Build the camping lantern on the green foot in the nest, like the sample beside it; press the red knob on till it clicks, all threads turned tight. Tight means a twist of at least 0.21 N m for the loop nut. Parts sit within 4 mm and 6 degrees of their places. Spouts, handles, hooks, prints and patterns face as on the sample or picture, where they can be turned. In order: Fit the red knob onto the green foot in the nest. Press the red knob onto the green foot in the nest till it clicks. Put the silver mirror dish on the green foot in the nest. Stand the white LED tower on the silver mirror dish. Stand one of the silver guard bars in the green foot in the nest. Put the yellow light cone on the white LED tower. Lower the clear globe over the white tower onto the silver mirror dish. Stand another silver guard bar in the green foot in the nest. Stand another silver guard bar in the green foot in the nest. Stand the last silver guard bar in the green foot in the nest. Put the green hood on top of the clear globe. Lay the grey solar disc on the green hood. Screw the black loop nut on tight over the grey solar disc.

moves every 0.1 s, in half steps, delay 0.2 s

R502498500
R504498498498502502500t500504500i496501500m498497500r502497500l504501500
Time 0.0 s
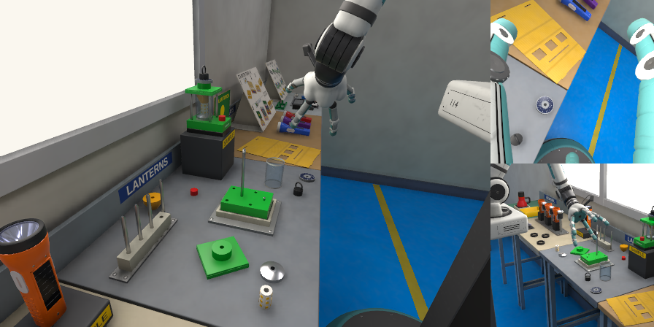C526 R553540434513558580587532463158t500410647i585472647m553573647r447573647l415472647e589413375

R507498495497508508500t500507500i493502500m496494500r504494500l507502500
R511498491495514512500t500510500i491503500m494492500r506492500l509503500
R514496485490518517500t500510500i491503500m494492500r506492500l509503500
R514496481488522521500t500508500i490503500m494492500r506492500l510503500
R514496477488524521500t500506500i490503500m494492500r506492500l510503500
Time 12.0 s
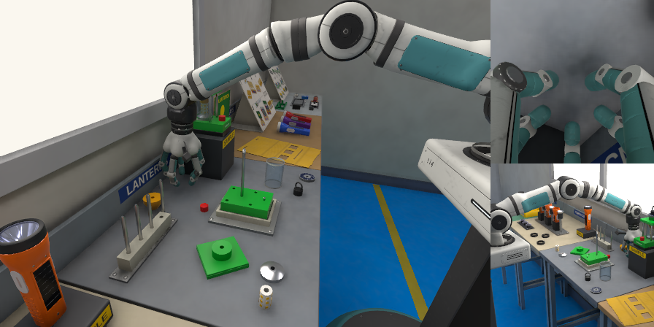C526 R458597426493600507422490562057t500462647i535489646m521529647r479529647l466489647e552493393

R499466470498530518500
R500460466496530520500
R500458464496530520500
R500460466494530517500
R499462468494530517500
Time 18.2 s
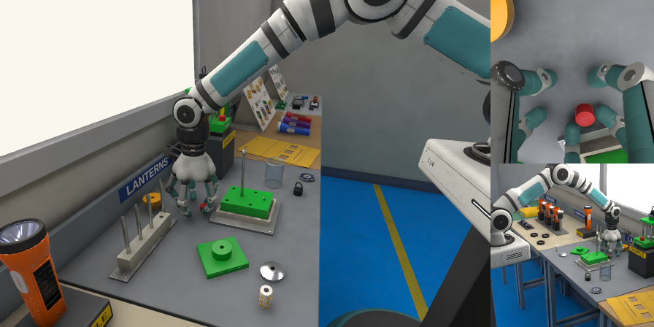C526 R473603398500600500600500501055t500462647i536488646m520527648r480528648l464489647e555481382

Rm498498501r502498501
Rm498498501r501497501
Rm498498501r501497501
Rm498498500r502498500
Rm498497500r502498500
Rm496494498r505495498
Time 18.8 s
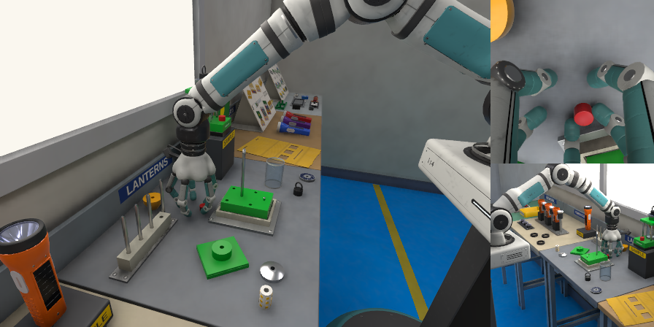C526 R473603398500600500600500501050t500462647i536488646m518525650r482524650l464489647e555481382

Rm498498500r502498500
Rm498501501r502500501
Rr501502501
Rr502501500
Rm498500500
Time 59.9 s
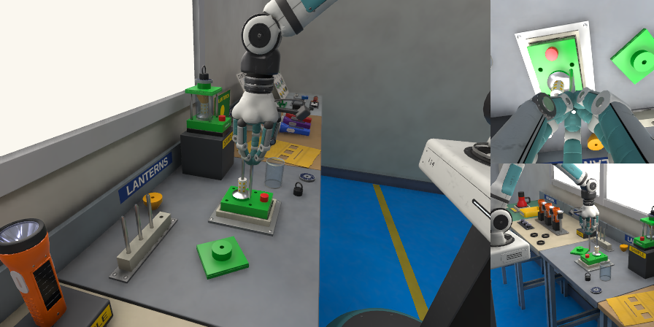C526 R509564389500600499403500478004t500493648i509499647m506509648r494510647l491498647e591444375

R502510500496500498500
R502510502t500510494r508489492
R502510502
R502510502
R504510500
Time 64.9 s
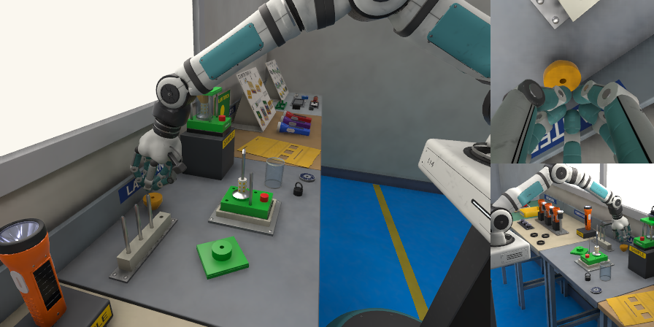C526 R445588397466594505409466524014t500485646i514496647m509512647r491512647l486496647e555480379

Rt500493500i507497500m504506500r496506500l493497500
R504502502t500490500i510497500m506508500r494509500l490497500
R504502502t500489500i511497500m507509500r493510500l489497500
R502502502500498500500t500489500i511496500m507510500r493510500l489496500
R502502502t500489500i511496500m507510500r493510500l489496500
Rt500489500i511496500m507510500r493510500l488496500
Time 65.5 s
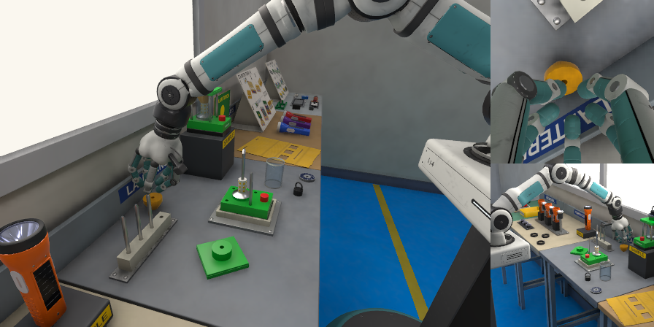C526 R446589397466594505409466524037t500473646i525492647m515521646r485521646l475492646e555480380

R502500502
R502502502
hold
R502500502i501500500
R502502502
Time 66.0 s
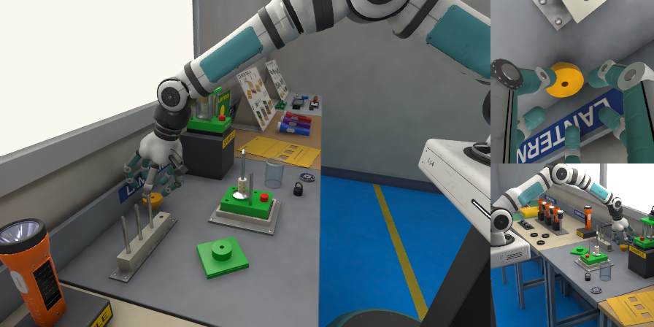C526 R446590397466594505409466523063t500460646i537488647m523532646r477532646l462488646e554481380

R502514500
R502524500
R504534500
R504538502
R502532502
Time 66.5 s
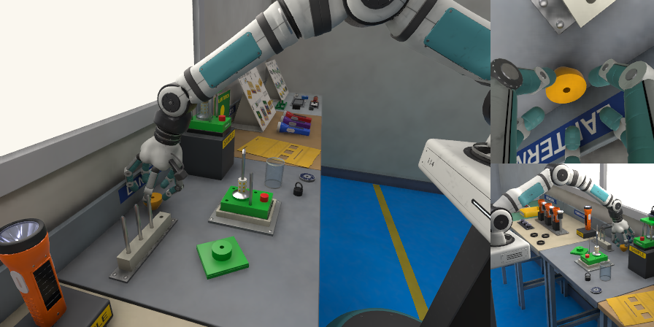C526 R445595397466594505409466523064t500460646i538488647m523532646r477532646l462487646e553484380

R502522500
hold
R502500500
hold
hold
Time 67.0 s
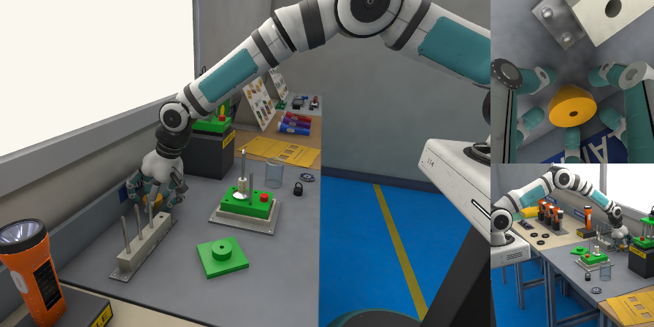C526 R446601397466594505409466523064t500460646i538488647m523532646r477532646l462487646e551487380

Rt500501500i498500500m499499500r500499500l501500500
Rt500504500i495501500m498496500r502496500l504501500
hold
Rt500504500i495502500m498496500r503497500l504502500
Rt500504500i495502500m497497500r503497500l504502500
Rt500504500i495502500m497497500r503497500l504502500
Rt500504500i495502500m497497500r502496500l504501500
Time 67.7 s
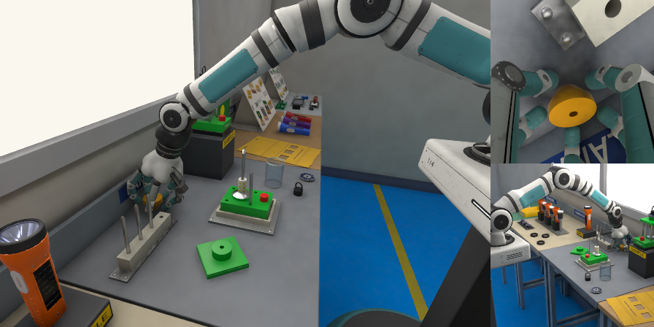C526 R446601397466594505409466523054t500465646i532489647m521528646r479529646l466489646e551487380

Rt500504500i495502500m497497500r502496500l504501500
Rt500504500i495502500m497496500r502496500l504501500
Rt500504500i500500499m501500500r500501500l499500500
Rt500501500i496501498m499497499r502498499l503501499
Rt500503498i492503496m496494497r505494497l508502497
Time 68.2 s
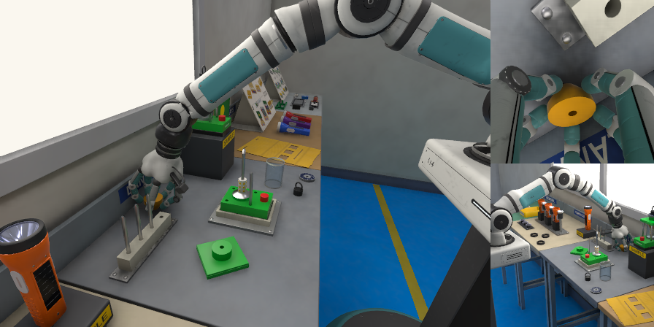C526 R446601397466594505409466523045t500470647i528491648m518525647r481525647l470490647e551487380

Rm495494497r505493497
Ri493502498m496496498l507502498
Rr504495498
hold
hold
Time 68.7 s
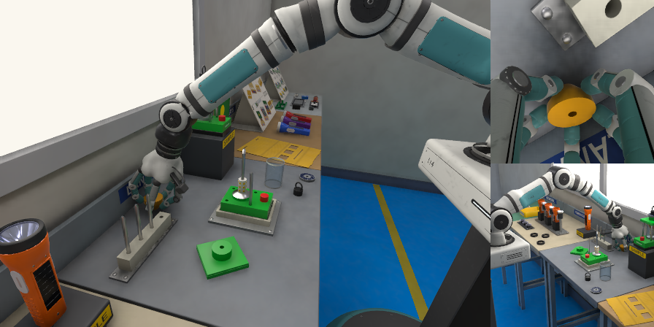C526 R446601397466594505409466523044t500471646i527491647m518524646r481525646l470490647e551487380

R502480500
R504458500
R512434501
R524418501500502500500
R540410500
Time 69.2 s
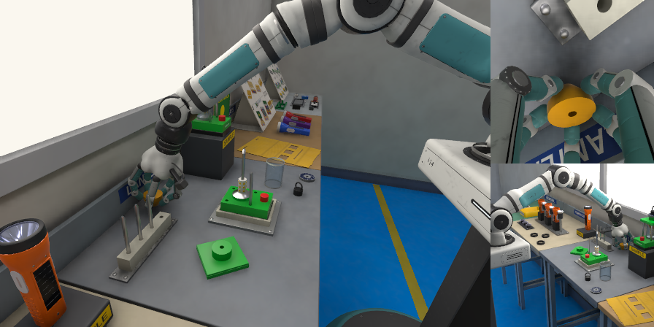C526 R446596397466594505409466523044t500471646i527491647m518524646r481525646l471490647e554481380

R558416500500502500500
R572428502500504500500
R582438501
R586442501500504498500
R590444502500506498500
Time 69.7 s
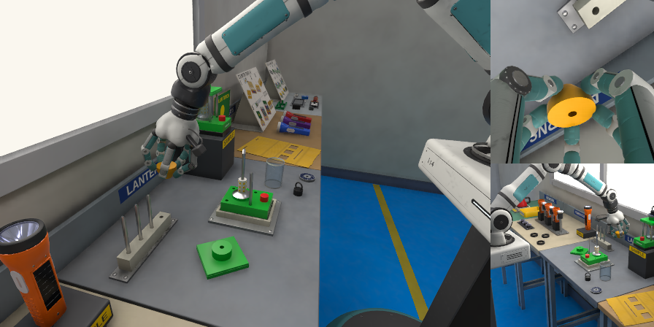C526 R460574397466594506410465525044t500471646i527491647m518524646r481525646l471490647e570460378

R590446502m495497498
R589446499498504500500
R589446499498506498500
R588446501500506498500
R586450501
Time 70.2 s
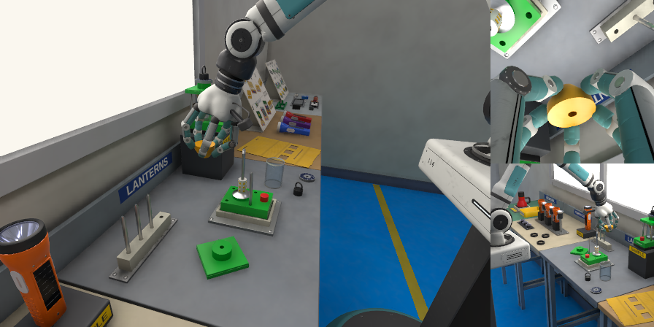C526 R485559398466594507411465529044t500471646i527491647m517524646r481525646l470490647e592443375

R578460500500504498500
R552488502
R526514501
R510516501
R504506502500502500500
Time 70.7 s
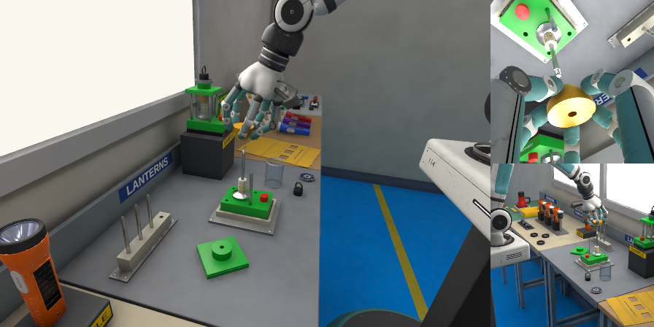C526 R504551398467594509412466532044t500471646i527491647m517524646r481525646l470490647e608437373

hold
hold
R500506502
R498516502500498500500r505495498l507503497
R498520502
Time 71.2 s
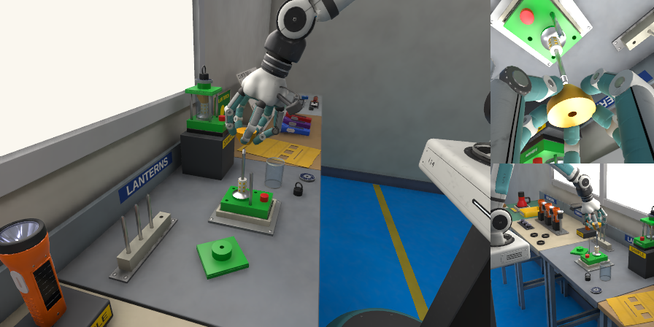C526 R504552398467594509412466533044t500471646i527491647m517524646r481525646l470490647e607437373

R500518502
R502522500
R504532500
R502546500
R502558500
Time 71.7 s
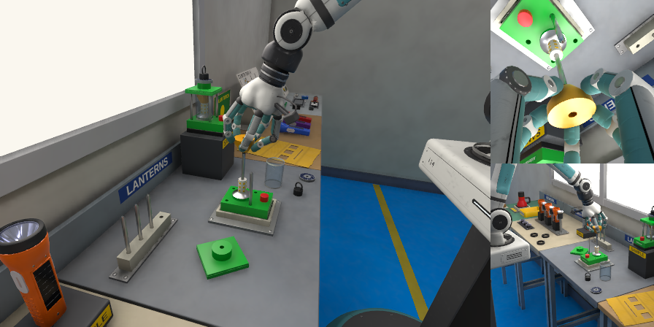C526 R504559398467594509412466532044t500471646i527491647m517524646r481525646l471491646e603439374

R502560500
R502554500
R502538500
R502522500
R502508500
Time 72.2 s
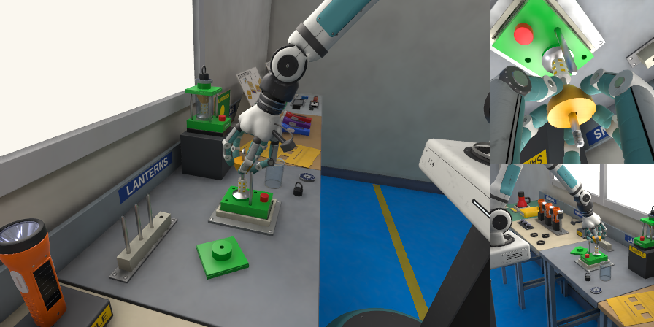C526 R503574398467594509412466532044t500471646i527491647m517524646r481525646l471490646e593443376

R502502500
hold
hold
R502500502t500502500i495502498m497497499r504496498l505502498
Rt500501500i498501500m499499500r501499500l502501500
Rt500499500i501500500m500501500r500501500l499500500
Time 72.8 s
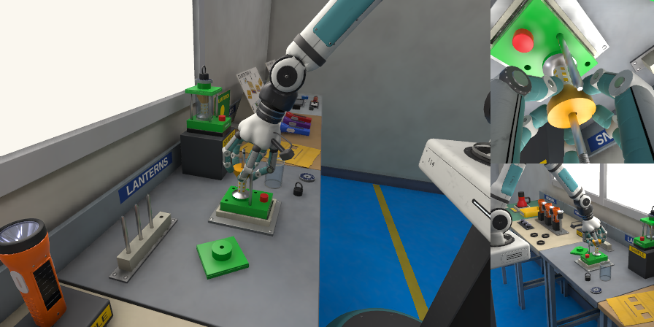C526 R503577398467594509412466532044t500471646i527491647m517524646r481525646l471491646e592443376

hold
Rt500499500m500501500r500501500
Rt500499500i501499500m501501500r499501500l499500500
Rt500497500i503499500m502503500r498502500l497499500
R502496500t500493500i508497500m504505500r496505500l494498500
R502480500t500490501i511497500m506508500r495508500l491497500
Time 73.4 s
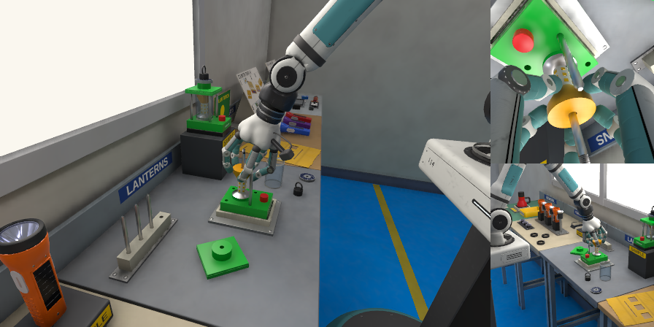C526 R503577398467594509412466532049t500469646i529490647m519527647r480527647l468490647e592444376

R504458502t500488501i512496500m507509500r494509500l489496500
R507434507t500490500i510497500m506508500r495507500
R512418515502500502500
R523418533502504502500
R537432552502508502500
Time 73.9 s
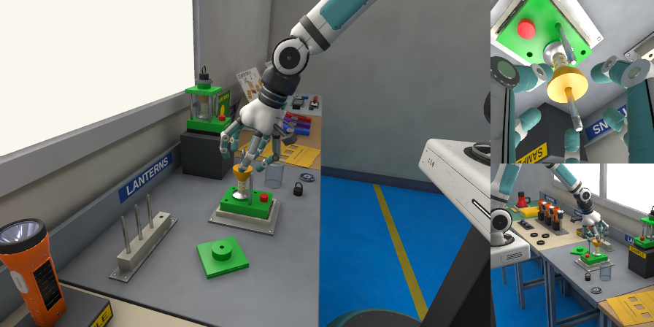C526 R504563400466594509412465532076t500454647i543486647m527537647r473537647l456486647e602439375

R549460570502512502500
R556488578502516502500
R558514581502518502500
R556532578504518500500
R550546574504518498500
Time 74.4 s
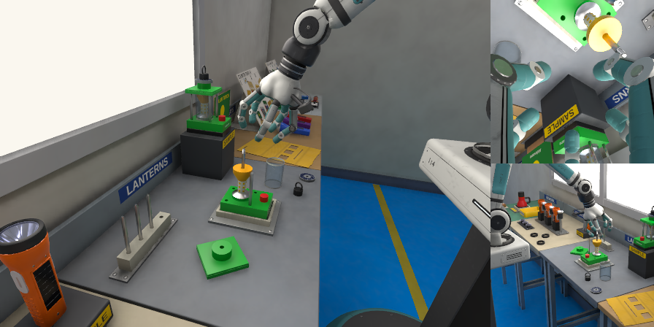C526 R517555418465593515417462542078t500453646i545485647m527538647r472538647l456485647e613436375

R547556567502516498500
R538562554500512498500
R530562541500508498500
R518552522500506496500
R507538507
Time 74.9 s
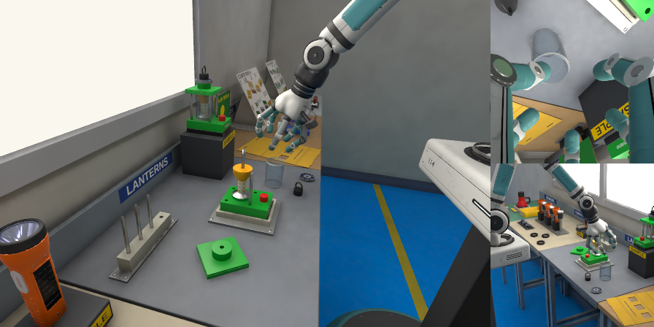C526 R528571435469593520423463552078t500453646i545485647m527538647r472538647l456485647e606439384

R502520500
R502504500500500500500
hold
hold
R504508502
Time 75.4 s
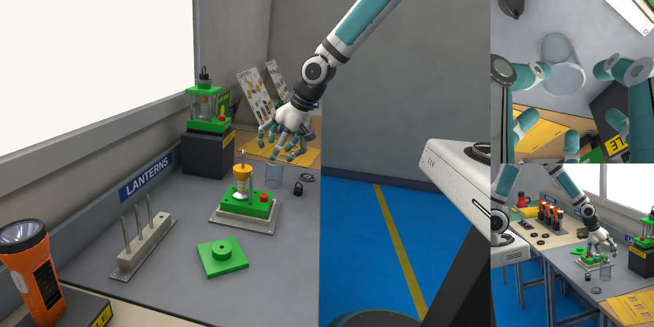C526 R529577436471593520423464553078t500453646i545485647m527538647r472538647l456485647e603441386

R506518505
R504532502
R502540500
R502544498
R502540500
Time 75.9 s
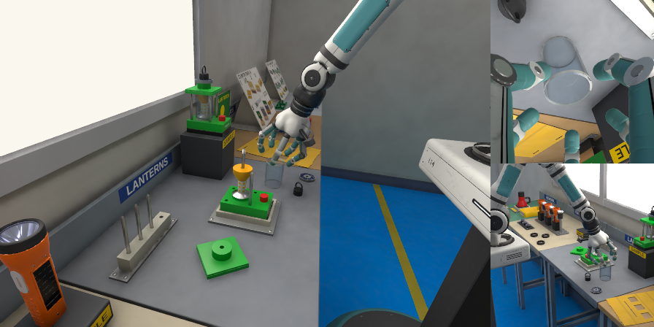C526 R529583437471593520423464553078t500453646i545485647m527538647r472538647l456485647e598443390

R502530500
R502520500
R502510498
hold
R502498500500498500500
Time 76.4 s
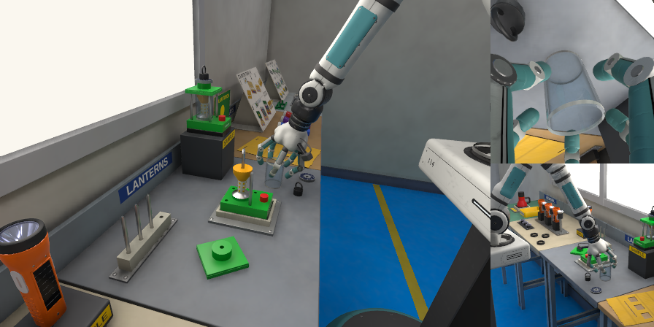C526 R529591437471593520423464553078t500453646i545485647m527538647r472538647l456485647e593447393

hold
hold
Rt500501500i497501500m499498500r502498500l502501500
Rt500505500i494502500m497496500r503496500l505502500
Rm497496500r504496500
Rt500505500i494502500m497496500r503495500l505502500
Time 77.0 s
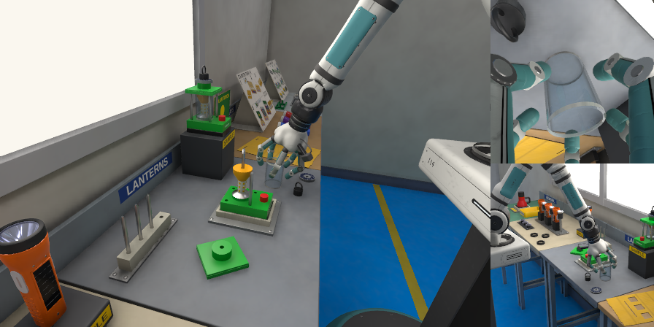C526 R529591437471594520422465552076t500454646i543486647m527538647r473537647l457486647e593447393

Rt500504500i494502500m497496500r503495500l505502500
Rt500504500i494502500m497496500r503495500l505502500
Rt500504500i494502499m497496500r504496500l505501500
Rt500504500i494502499m497496500r504496500l505501500
Rt500504500i499501500m497496500r501499500l505501500
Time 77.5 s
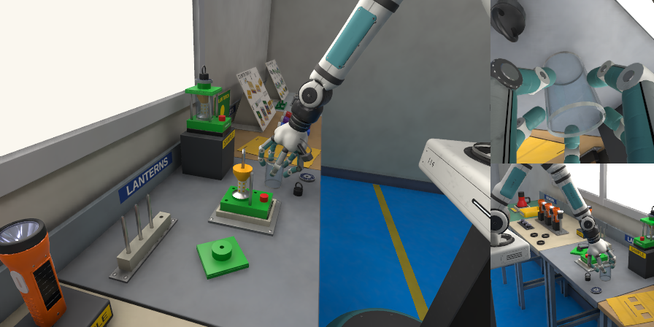C526 R529591437471594520422465552060t500461646i534489647m522531647r478530647l464489647e593447393

Rt500499500m500499500l505502500
Rt500502499i495502498m498496498r504495498l504501498
Rt500504498i491502496m496494497r506492496l506502497
Ri492502497r505493497
Ri493503498
Rt500504499l506502498
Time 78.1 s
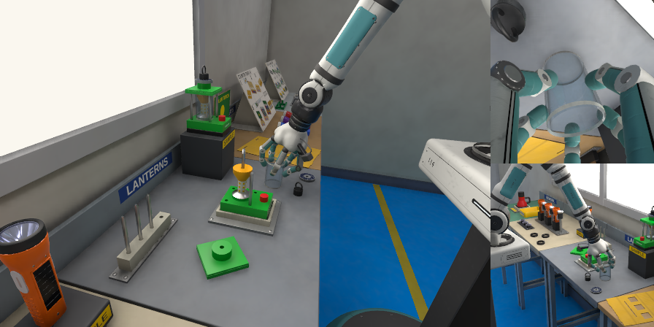C526 R529591437471594520422465552055t500463646i533489647m521529646r479528647l468489646e593447393

hold
hold
R500480500
R498458496
R494434485500498500500
R485416474498494500500
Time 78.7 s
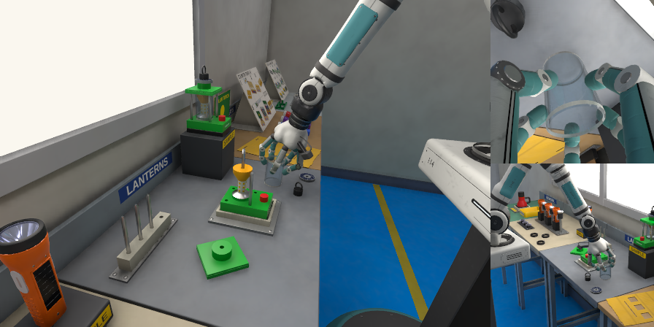C526 R529587437471593520422464552055t500463646i533489647m521529646r479528646l468489646e596445391

R476410463498490500500
R471410455500488500500
R467412450500488498500
R465416448498488498500
R462420444498486500500
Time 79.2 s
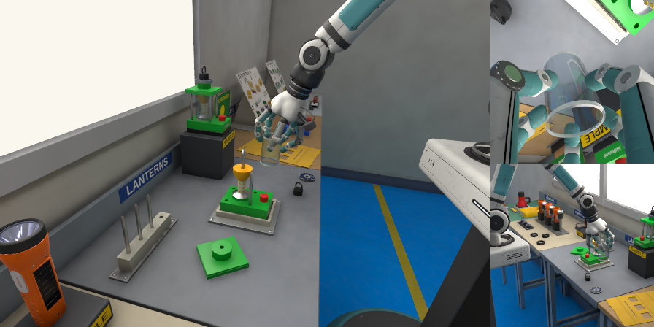C526 R522563426470594517418465545055t500463646i533489647m521529646r479528646l468489646e609437379

R460422441498486500500
R458430437498484498500
R455438433498482500500
R451458430498482500500
R455484435500484500500
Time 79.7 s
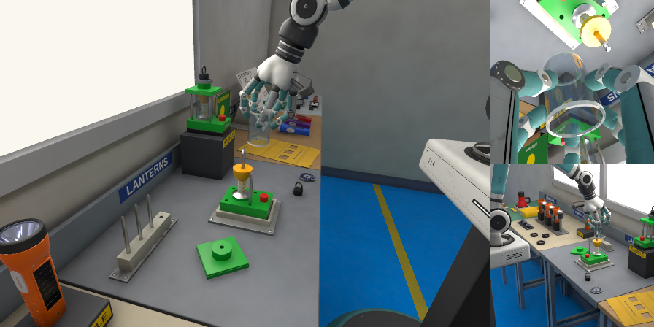C526 R510543408469594512412467533055t500463646i533489647m521529646r479528646l468489646e615435372

R472532459500490500500
R491570487i492502497m497496499r504495498
R502570502
R504546502
R504520500
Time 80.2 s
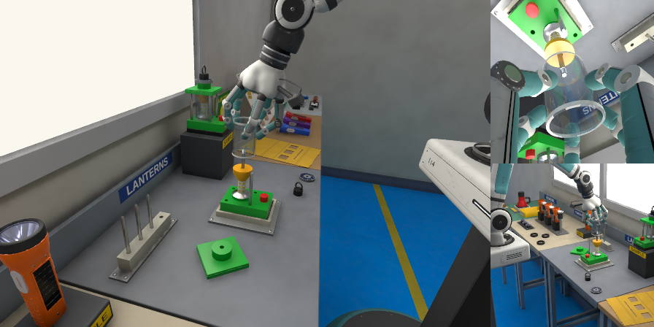C526 R504552398469594509409467526055t500463646i533489647m521529646r479528646l468489646e607437373

R504504500
hold
hold
R502500502
R502504502
R502508502
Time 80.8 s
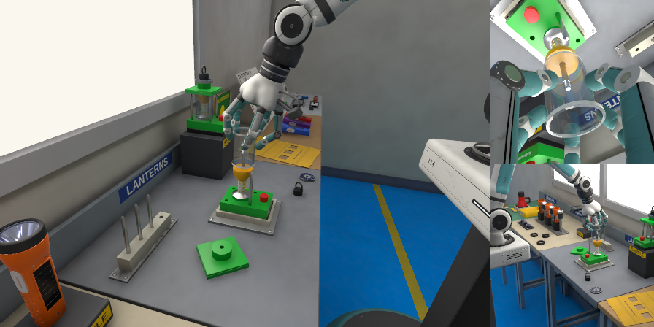C526 R504555398468594509409467526055t500463646i533489647m521529646r479528646l468489646e605438373

R502508502
R502508502
R502510500
R502510500
R504508500
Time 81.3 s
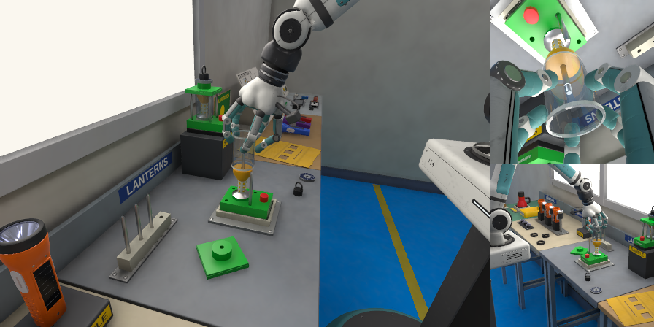C526 R504558399468594509409467526055t500463646i533489647m521529646r479528646l468489646e603439374

R504506500
R502504502
hold
hold
hold
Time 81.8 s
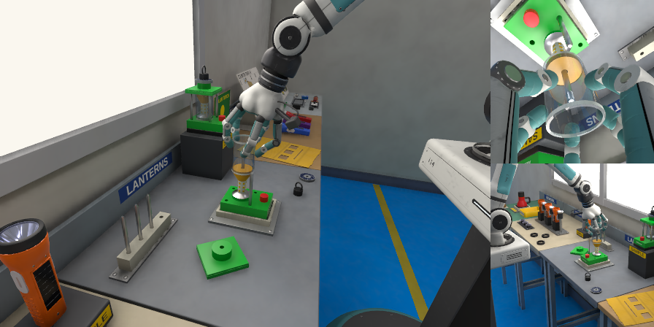C526 R504560399468594509409467526055t500463646i533489647m521529646r479528646l468489646e602439374

R504510500
R502528500498498500500
R502544500
R502550500
R504548500
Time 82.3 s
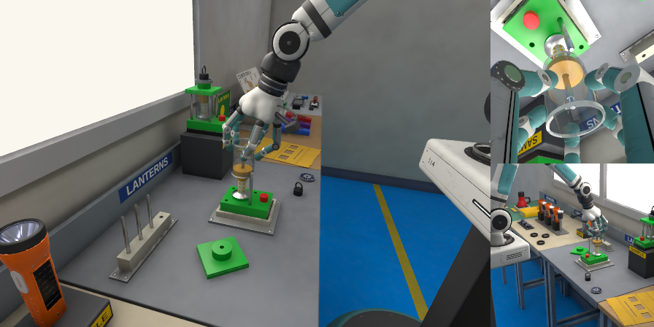C526 R504565398468595508409467526055t500463646i533489647m521529646r479528646l468489646e599440375

R504542500
R504530500
R502520500
R502516500
R502514500
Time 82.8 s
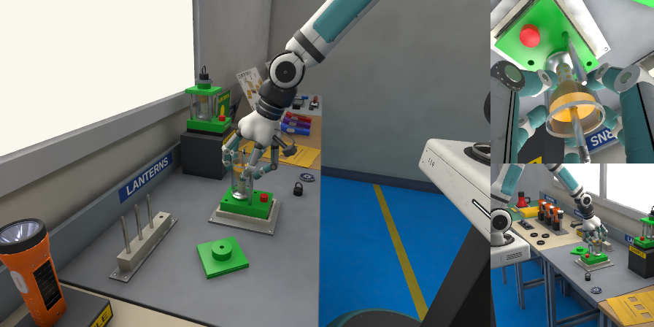C526 R504576398468595508409467526055t500463646i533489647m521529646r479528646l468489646e592444377

R502508502
hold
hold
hold
Rt500503499i496501498m499498499r502497499l503501499
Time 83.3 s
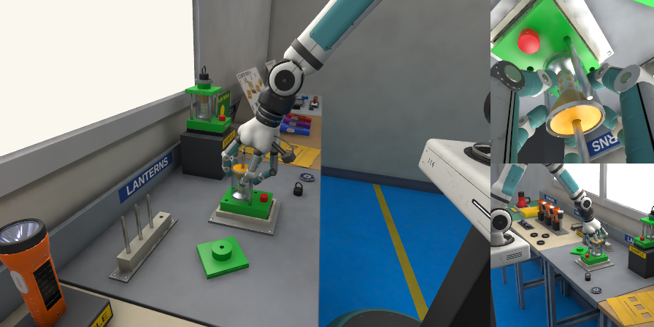C526 R504579398468595508409467526055t500463646i533489647m521529646r479528646l468489646e590444377

R502500500t500501500i499500500m500499500r500499500l501500500
Rt500499500i501500500m500501500r500501500l499500500
Rt500499500m500501500r500501500
Rt500499500i501500500m501501500r499501500l499500500
Rt500498500m501501500r499501500l499499500
Rt500495500i505498500m503504500r497504500l495498500
R502496500t500494500i507498500m503505500r496506500l492498500
R502478500500500502500t500497500m503504500
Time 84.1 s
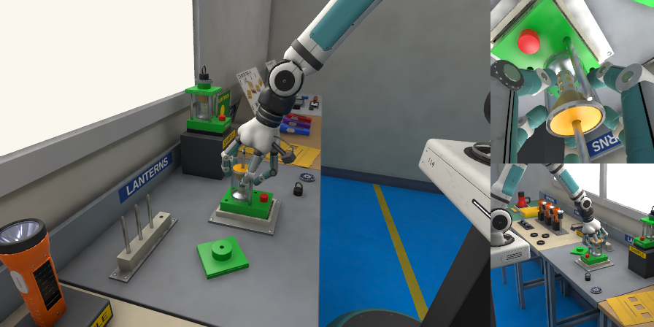C526 R504579398468595508409467526060t500461646i535488647m522530647r478530647l466488647e590444377

R502458500t500499500
R498432498502498504500
R489414493503496508500
R472410483503494510500
R455420471503490510500
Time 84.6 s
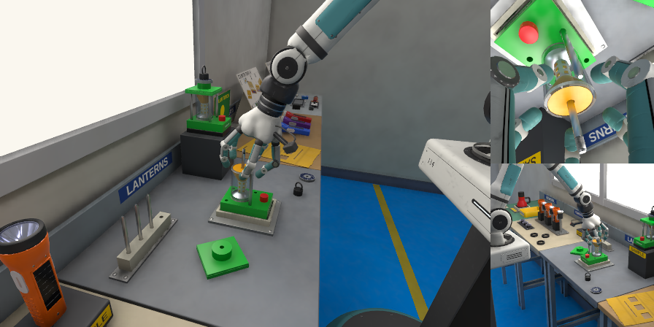C526 R503568398466594509410465524071t500456646i541486647m526535647r474535647l458487647e600440374

R436444459501488508500
R423468453501486508500
R415492451501486506500
R413508448500486502500
R415518447500486500500
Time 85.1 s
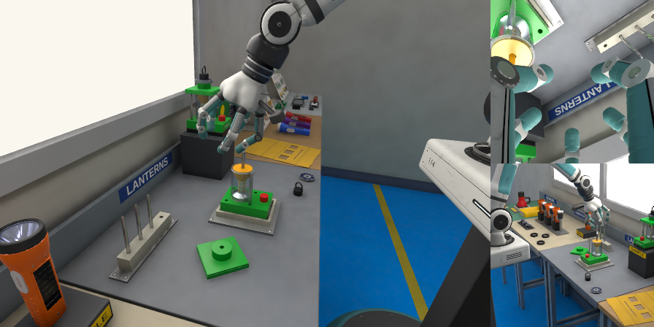C526 R486552387457590506411457514071t500456646i541486647m526535647r474535647l458487647e596441371

R417522449500488502500
R417522449500488502500
R421522453500490500500
R441520468499492488500
R468516482499496474500
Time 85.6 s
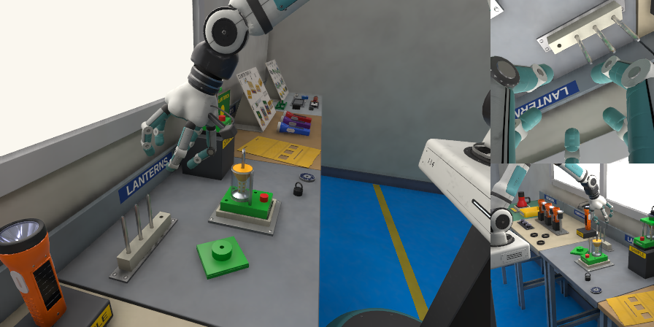C526 R462558372457590502410457503071t500456646i541486647m526535647r474535647l458487647e576453368

R483512492497498468500
R490512495498498466500
R494512499500500466500
R498510500499500470500
R500508500499500476500
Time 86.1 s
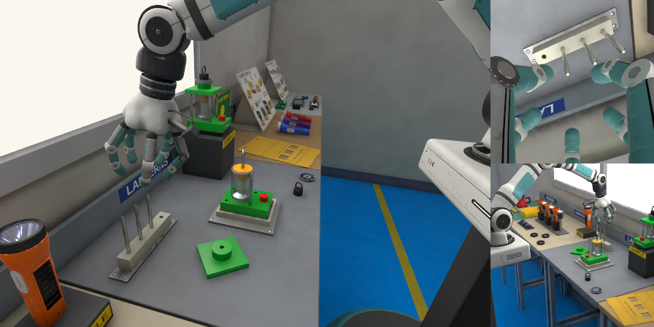C526 R455563367483599500401483500071t500456646i541486647m526535647r474535647l458487647e561469367

R502504502500500484500
hold
hold
R502498502500500500500
R502498502
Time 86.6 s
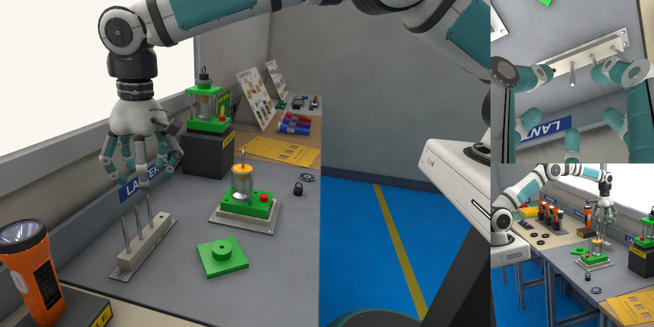C526 R455565367499600500400499500071t500456646i541486647m526535647r474535647l458487647e555478367

hold
hold
hold
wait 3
R504500502t500503500i496501500m498497500r502497500l504501500
R504504502t500507500i493502500m496495500r505494500l507502500
